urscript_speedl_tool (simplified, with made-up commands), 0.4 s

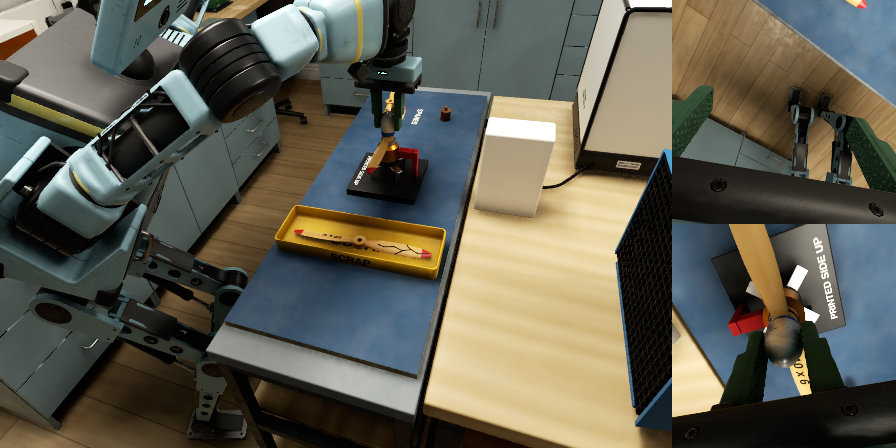R 63 427 757, 0 100 0, -90 0 43, 29. L -40 304 1051, 0 100 0, 2 0 -100, 110. Base. Camera 577, -6 67 74, 100 9 0

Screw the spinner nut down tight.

right: speedl(in_tool([0.000, -0.001, 0.001, 0.02, 0.00, -2.08]), a=5)
right: rq_move(154)
left: speedl(in_tool([0.000, 0.000, 0.000, 0.00, 0.00, 0.00]), a=5)
left: rq_move(0)
set_base([0.000, 0.000, 0.000])
